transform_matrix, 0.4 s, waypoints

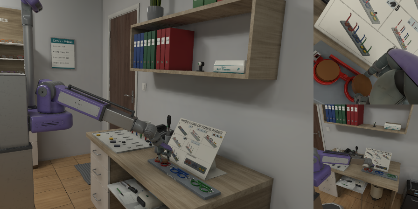R 607 -411 54, 2 2 -100, 99 -10 1, 13, tips 15 28 122, 15 80 123, 7 32 70, -8 29 64, -17 31 56. Base. Camera -260 -1534 618, 57 81 -15, 82 -57 4
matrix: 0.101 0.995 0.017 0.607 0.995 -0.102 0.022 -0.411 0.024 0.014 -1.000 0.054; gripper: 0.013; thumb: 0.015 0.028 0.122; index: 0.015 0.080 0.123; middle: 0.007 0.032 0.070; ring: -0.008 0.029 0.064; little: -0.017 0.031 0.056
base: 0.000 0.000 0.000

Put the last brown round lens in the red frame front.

matrix: 0.112 0.993 0.020 0.607 0.994 -0.113 0.015 -0.412 0.017 0.018 -1.000 0.053; gripper: 0.000; thumb: 0.016 0.035 0.120; index: 0.016 0.073 0.123; ring: -0.008 0.029 0.063; little: -0.016 0.030 0.057
